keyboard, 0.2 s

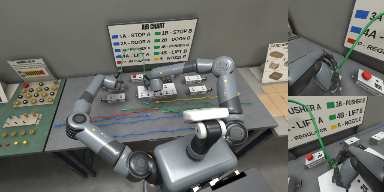R -3 788 755, -58 75 31, 61 15 77, 1, tips 16 34 108, 25 57 109, 6 45 64, -14 43 56. L -192 787 796, 49 74 45, 76 -12 -64, 2, tips 18 -32 108, 25 -56 108, 6 -45 63, -14 -43 56. Base. Camera 854, -2 77 64, 100 3 0

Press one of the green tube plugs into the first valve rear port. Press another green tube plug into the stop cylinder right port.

R> a3 f2 w1 x1 L> d2 f2 w2 i1 j1 x2
